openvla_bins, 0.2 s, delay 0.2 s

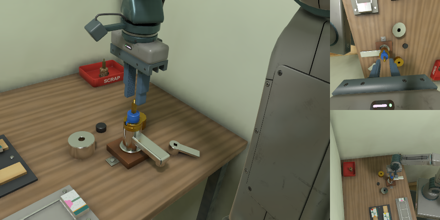R -60 -31 584, -12 82 56, -69 -47 54, 25. Camera 452, 12 -83 -54

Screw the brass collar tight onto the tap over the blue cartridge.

127 123 160 128 115 119 154
